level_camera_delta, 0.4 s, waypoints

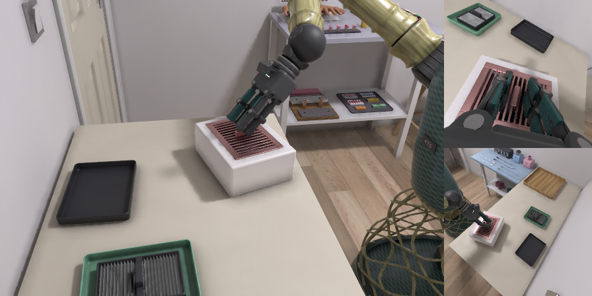R 49 465 827, -63 72 -29, -42 -1 91, 32. Camera 1392, 0 55 84, 100 0 0

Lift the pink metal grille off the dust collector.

R498507500500500500500
